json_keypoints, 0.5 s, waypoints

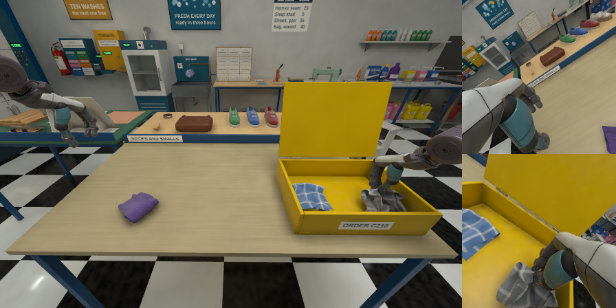R 723 -541 82, -9 0 -100, 100 1 -9, 0, tips 21 49 154, 34 64 154, 9 65 156. L 800 521 253, 0 0 -100, -100 1 0, 60, tips 21 -18 153, 34 -98 154, 9 -98 154. Base. Head 0 32. Camera 245 0 521, 85 0 -52, 0 -100 0
{"right": {"points": [733.9, -541.1, 201.8, 712.8, -541.3, 83.3, 732.7, -541.1, 81.4], "thumb": [21.4, 49.1, 153.5], "index": [33.8, 64.0, 154.2], "middle": [9.2, 65.1, 156.0]}, "left": {"points": [800.6, 521.2, 373.4, 760.1, 521.1, 253.6, 840.0, 520.6, 253.3], "thumb": [21.0, -18.0, 153.0], "index": [33.9, -98.4, 154.2], "middle": [9.1, -98.0, 154.5]}, "base": [0.0, 0.0, 0.000], "head": [-0.001, 0.550]}

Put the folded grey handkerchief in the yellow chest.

{"right": {"points": [798.0, -540.3, 163.3, 769.5, -540.8, 46.3, 789.3, -540.6, 43.2], "thumb": [24.0, 74.8, 144.0], "index": [31.3, 53.9, 150.1], "middle": [7.4, 50.2, 148.2]}, "left": {"points": [800.8, 521.0, 373.6, 760.2, 520.8, 253.8, 840.3, 520.3, 253.5], "thumb": [21.1, -17.7, 153.0], "index": [33.9, -98.6, 154.3], "middle": [9.1, -98.0, 154.4]}, "base": [0.2, 0.0, 0.000], "head": [-0.003, 0.550]}
